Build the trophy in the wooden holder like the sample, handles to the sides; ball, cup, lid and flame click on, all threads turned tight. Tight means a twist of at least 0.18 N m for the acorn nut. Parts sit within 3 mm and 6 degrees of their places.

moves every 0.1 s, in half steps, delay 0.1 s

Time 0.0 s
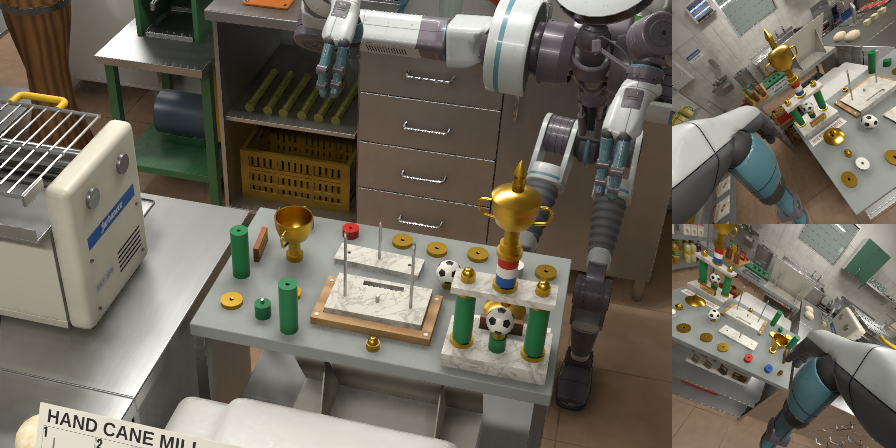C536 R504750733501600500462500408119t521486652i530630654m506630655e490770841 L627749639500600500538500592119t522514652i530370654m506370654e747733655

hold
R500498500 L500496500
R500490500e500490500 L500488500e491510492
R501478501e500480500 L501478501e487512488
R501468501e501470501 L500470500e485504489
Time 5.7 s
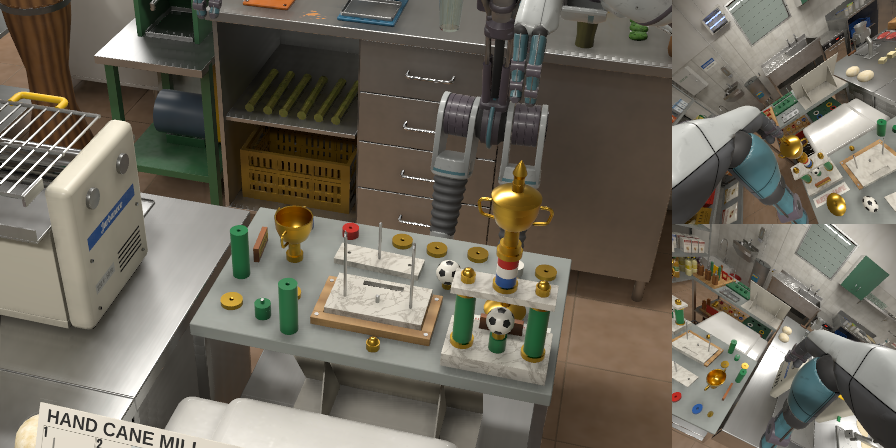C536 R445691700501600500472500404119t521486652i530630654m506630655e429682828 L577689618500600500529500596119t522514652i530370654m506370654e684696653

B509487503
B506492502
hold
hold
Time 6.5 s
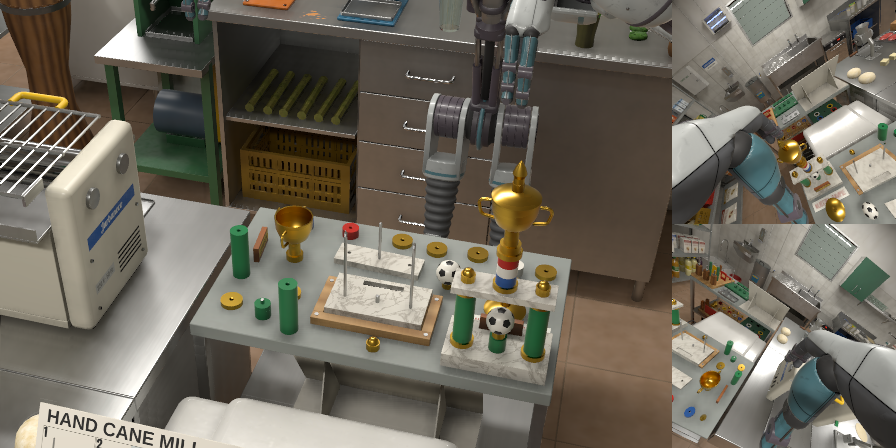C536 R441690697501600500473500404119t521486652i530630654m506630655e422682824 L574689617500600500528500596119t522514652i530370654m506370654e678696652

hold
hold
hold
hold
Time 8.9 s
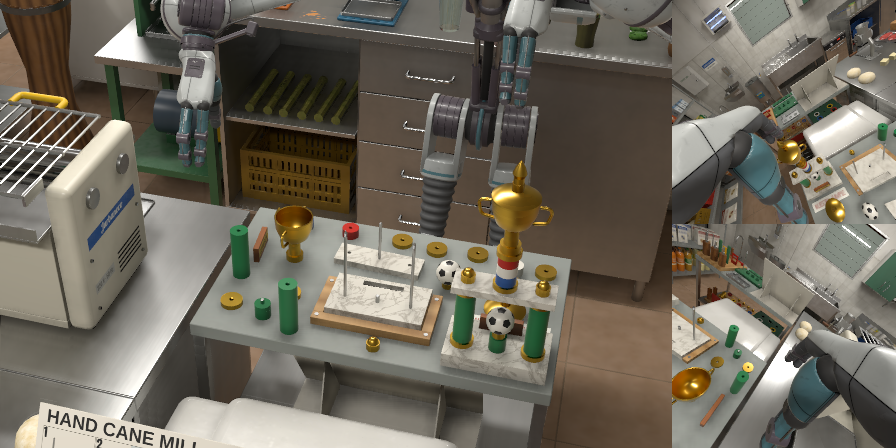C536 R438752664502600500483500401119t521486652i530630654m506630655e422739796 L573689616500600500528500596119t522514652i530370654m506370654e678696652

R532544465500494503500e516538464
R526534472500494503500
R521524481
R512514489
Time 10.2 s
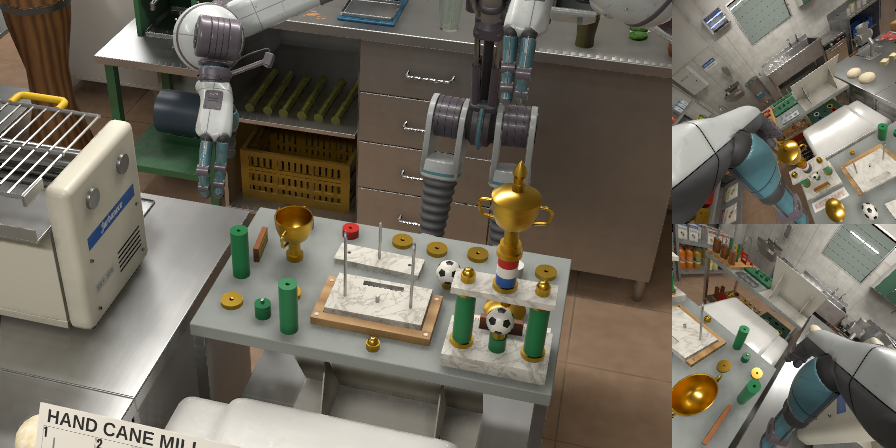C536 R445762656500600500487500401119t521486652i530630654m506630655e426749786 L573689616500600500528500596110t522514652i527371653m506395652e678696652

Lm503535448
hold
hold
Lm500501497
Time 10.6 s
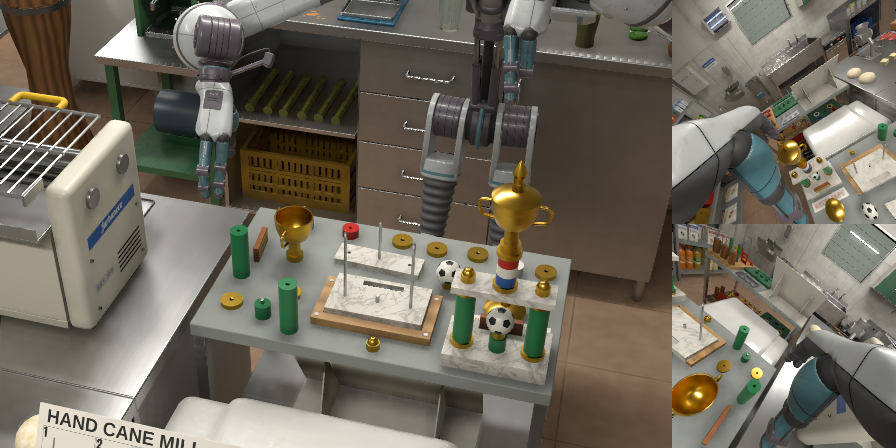C536 R445762656500600500487500401119t521486652i530630654m506630655e426749786 L573689616500600500528500596086t522514652i521370653m509445595e678696652

hold
Lm500500499
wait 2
L506520498501502502500t500497501i500510502e522500507
L512542496501502504500t500494501i500514502e546502516
L524566495502502506500t500491501i500514501e558526523
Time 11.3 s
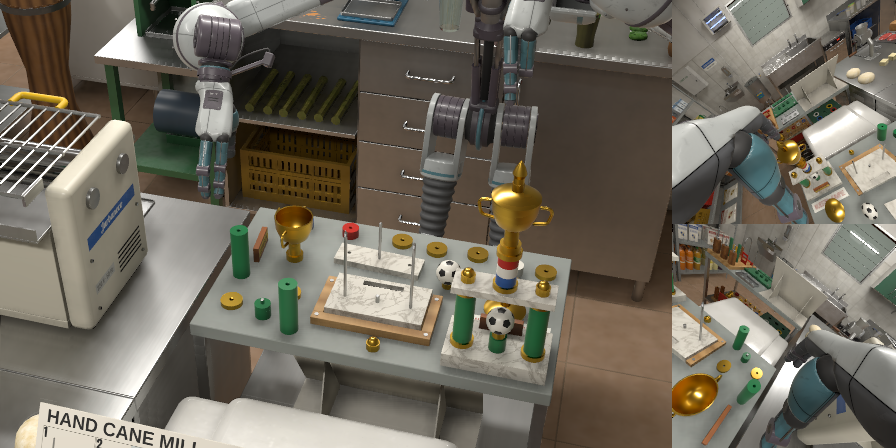C536 R445762656500600500487500401119t521486652i530630654m506630655e426749786 L573691616500600500528500596084t522513652i521373653m509445593e680696653

L533578499503504508500t500490500i500511500e556558524
L537594501504506509500t500490500i500510500e560578529
L538602505504506509500t500490500i500511496
L539596509503506510500t500489500i501511491
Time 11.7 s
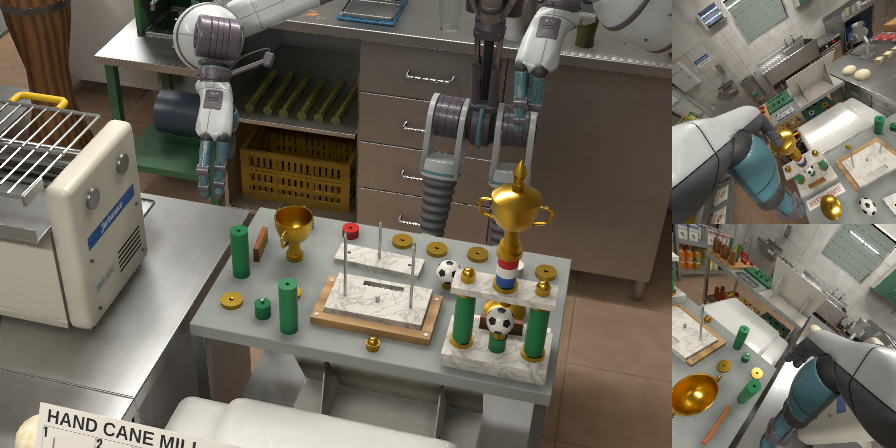C536 R445762656500600500487500401119t521486652i530630654m506630655e426749787 L579708616494600502531500595062t522501653i522391654m509445593e692706658

L538600515504506512500t500490499i502510486
L538600519505506511500t500490494i501504492
L539598524504506509500t501489487i501503492e573538561
L537598525504504509500t502489484i501501497
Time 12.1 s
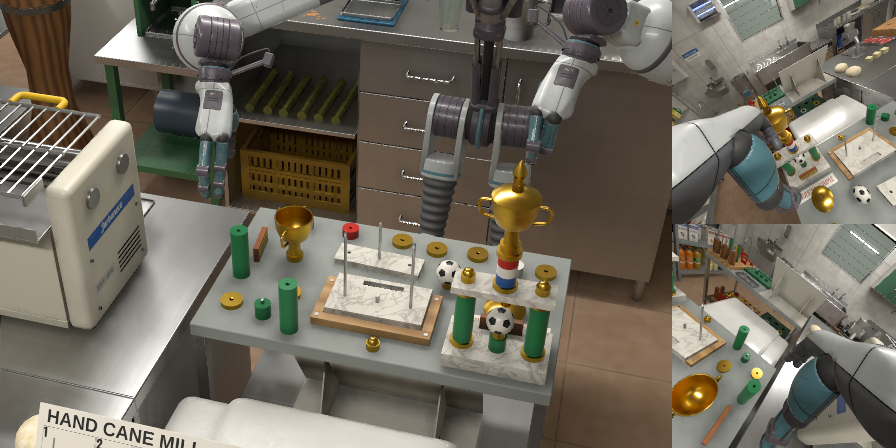C536 R445762656500600500487500401119t521486652i530630654m506630655e426749787 L587729619487599505535500594042t522487651i523405641m509445593e708719669

L536598526505504511500t501489496i502508495m500500498
L534600530505506511500t499503503i500500499m500501500
L533598533504506509500t500501496i500499498
R500500500 L533596536504506509500t501501492m500500501
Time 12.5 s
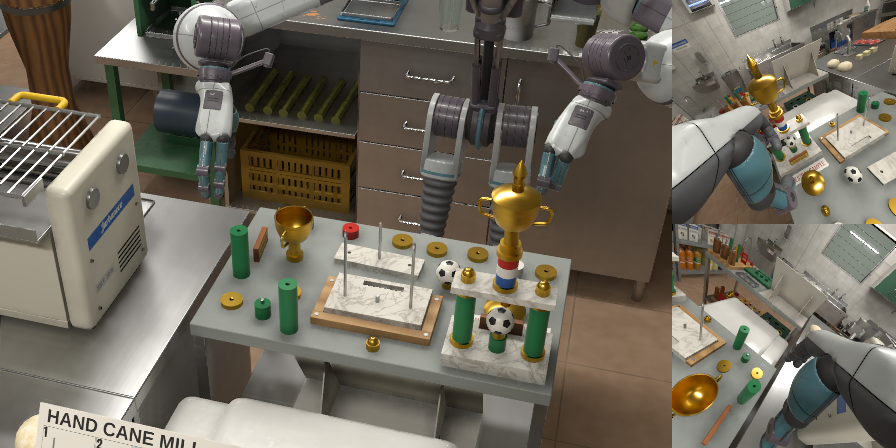C536 R445762656500600500487500401119t521486652i530630654m506630655e426749787 L594750625480598508539500592028t523476642i525410636m509446592e722726683

L531596537504506509500
L529596538505506511500e546496558
L526596540507506510500e540494553
L523596540506504508500e534498547
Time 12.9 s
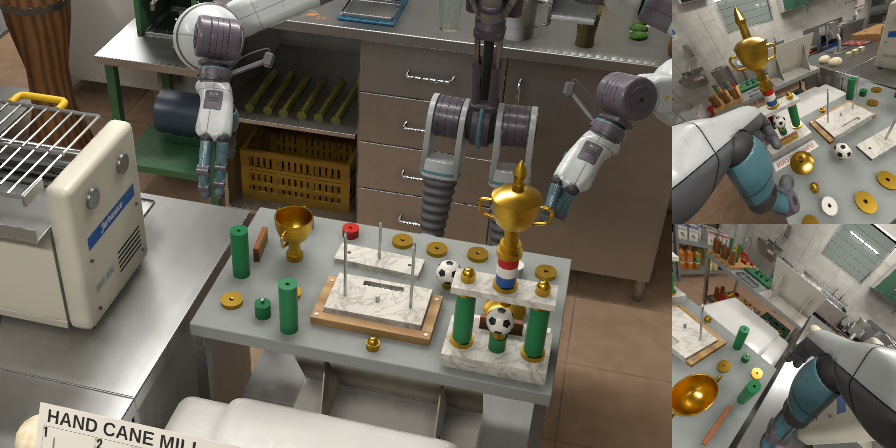C536 R445762656500600500487500401119t521486652i530630654m506630655e426749787 L601771633474596512543500590030t524477634i524407636m509446593e733727696

L521596539504504509500
L519598541504504509500
L515592536503504508500
L510578527502502503500
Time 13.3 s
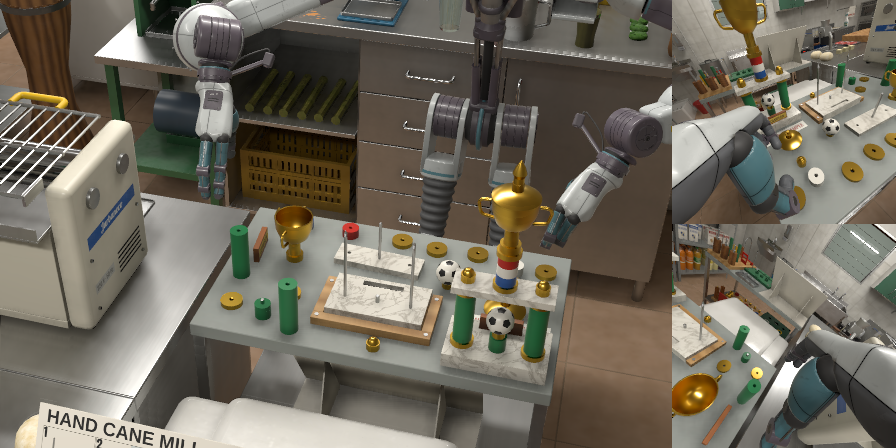C536 R445762656500600500487500401119t521486652i530630654m506630655e426749787 L605792642468593517546500589031t524477634i524407636m509446593e739728706

L507564520
L504544512
L501526504
L500512500
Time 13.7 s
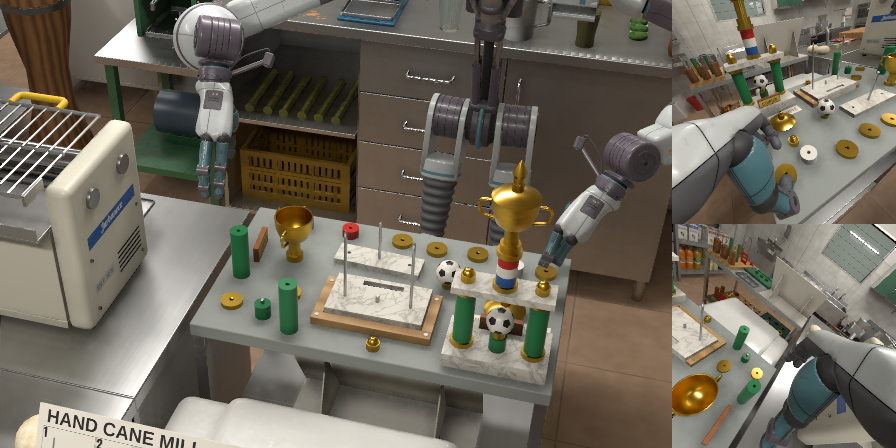C536 R445762656500600500487500401119t521486652i530630654m506630655e426749786 L607806647467593518547500588031t524477634i524407636m509446593e740731708

L500504500
hold
hold
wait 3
L499516498
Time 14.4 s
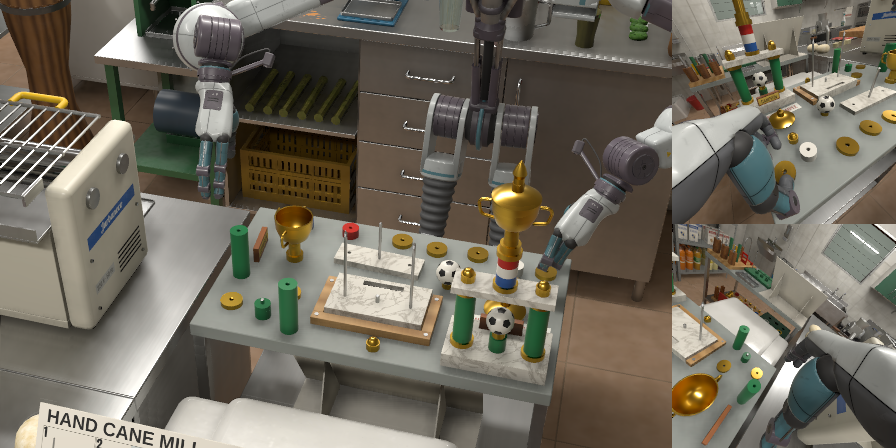C536 R445762656500600500487500401119t521486652i530630654m506630655e426749786 L607808647467593518547500588031t524477634i524407636m509446593e740732708

L499532498
L497544500
L497546500
L500538500
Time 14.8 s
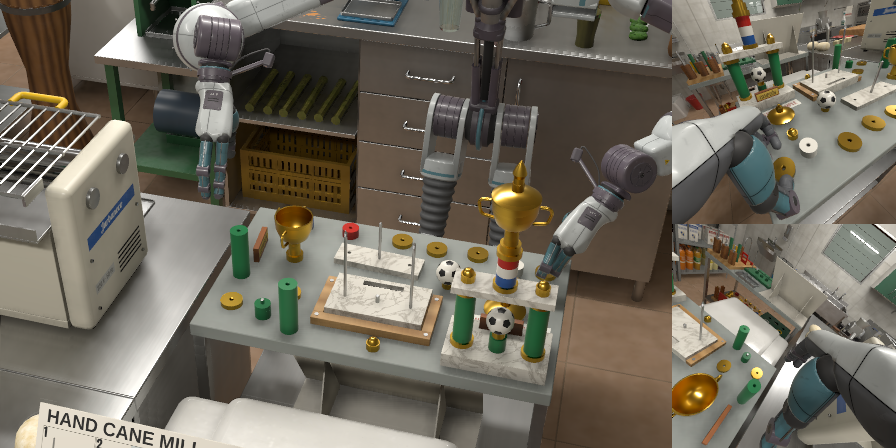C536 R445762656500600500487500401119t521486652i530630654m506630655e426749786 L606813647467593518547500588031t524477634i524407636m509446593e738735708

L500522500
L500512500
L501506502
hold
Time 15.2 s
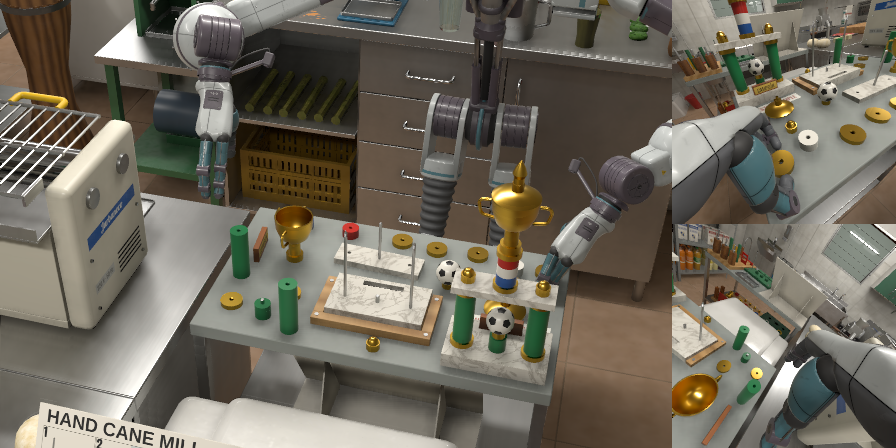C536 R445762656500600500487500401119t521486652i530630654m506630655e426749786 L606818646467593518547500588030t525477634i525407635m509446593e738737708

Lt499500500i499500501
Lt499498499i500502500
Lt500495499i501505500
Lt500495500
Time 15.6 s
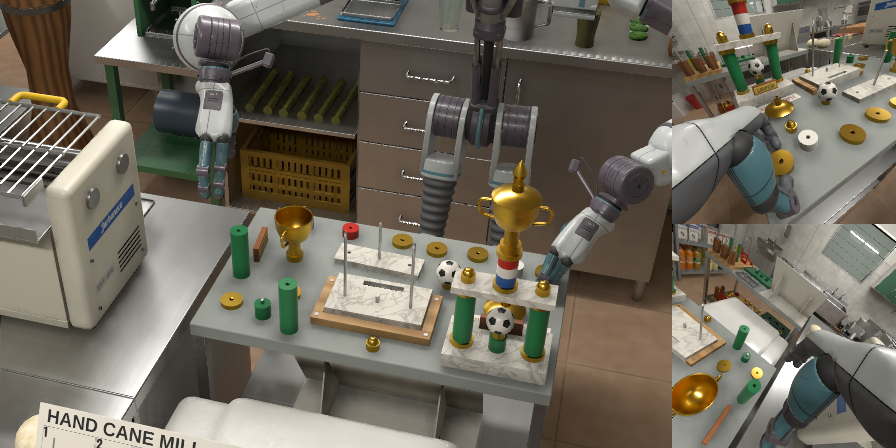C536 R445762656500600500487500401119t521486652i530630654m506630655e426749786 L606818646467593518547500588030t524476633i524407635m509446593e738737708

Lt500496500i500505500
Lt500501500i499500500
L500504500t500499500i500501500m500500499
Lt500497499i500503499m500501496
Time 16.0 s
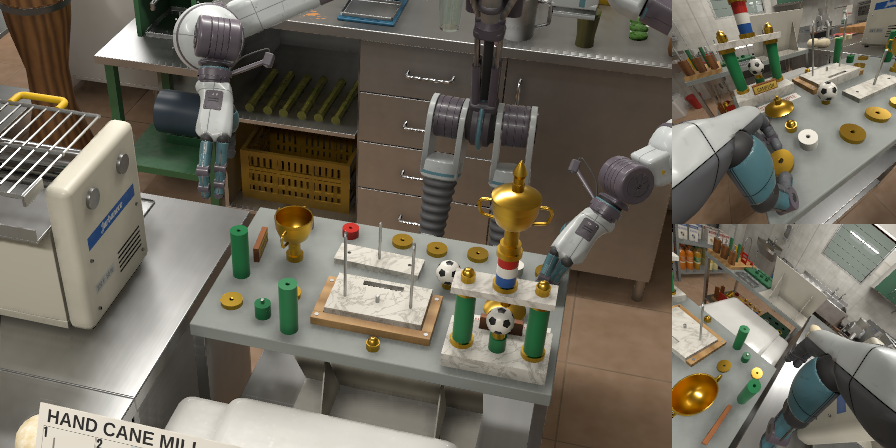C536 R445762656500600500487500401119t521486652i530630654m506630655e426749786 L606819647467593518547500588024t524473633i525412635m509446593e738737708

Lt500495499i501504499
L500502500m500500496
L500490500t500495499i501505499m500500496
L499478498m500500496
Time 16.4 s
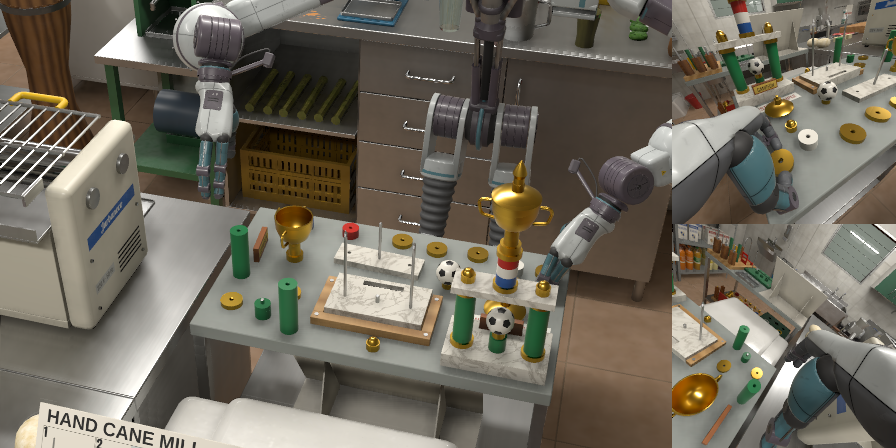C536 R445762656500600500487500401119t521486652i530630654m506630655e426749786 L606819647467593518547500588022t525472633i525412634m509446589e737737708

L489462495i500505499m500500496
L478452493t500497500i500503500m500500496e493490483
L461438486t500498500i500502500m500500496
L445426478m500499498
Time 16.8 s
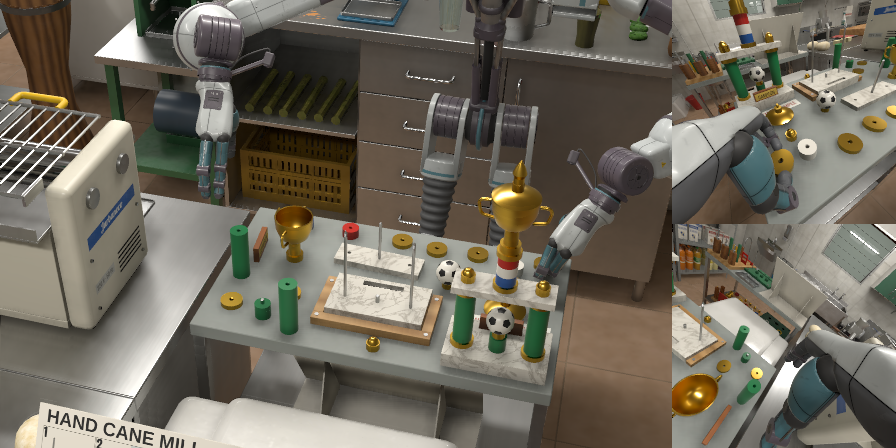C536 R445762656500600500487500401119t521486652i530630654m506630655e426749786 L604811646467593518547500588022t525472633i525412635m509446584e737736706

L434422476m500499500
L430420474m500499501
L427424473m500500502
L425426470e439516435
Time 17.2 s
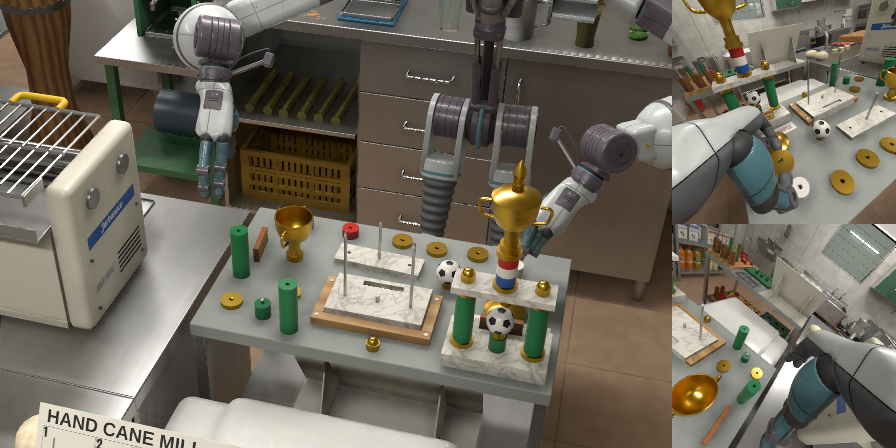C536 R445762656500600500487500401119t521486652i530630654m506630655e426749786 L591795641467593518547500588023t525472633i525412635m509445582e730739697

L424430468e433512433
L420432466e427512432
L417438466e420512432
L415444462
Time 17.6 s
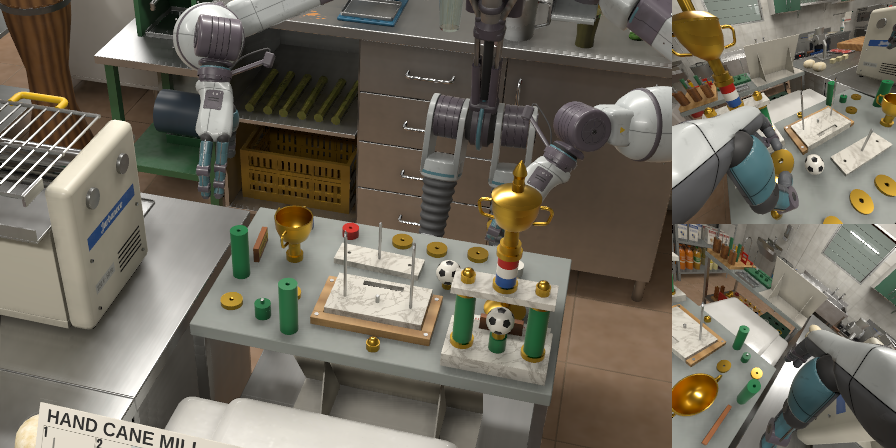C536 R445762656500600500487500401119t521486652i530630654m506630655e426749786 L574779634467593518547499588023t525472633i525412635m509445584e715742682

L412450459
L410458456
L408472453
L411486450i500503499
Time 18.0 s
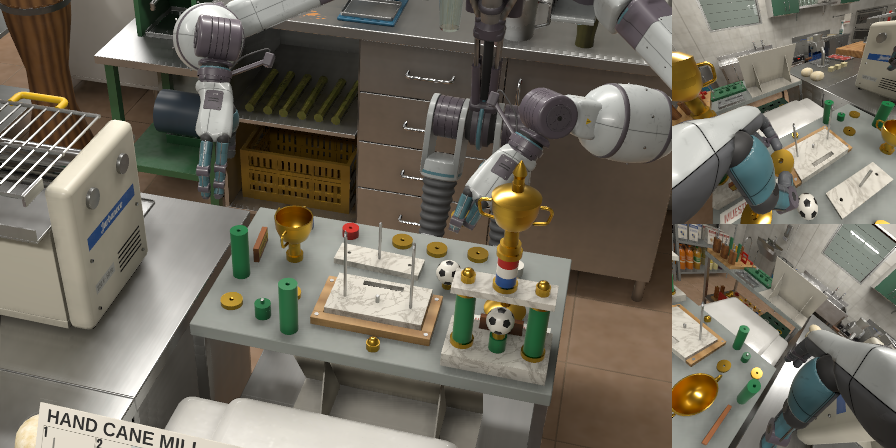C536 R445762656500600500487500401119t521486652i530630654m506630655e426749786 L555768625467593519547499588023t525472633i525412635m509445584e695744668

L421502451t500497499i501504499m500500499e420502463
L437512456t500496499m500499497
L459516466i501505499
L477516477t500495499m500499497
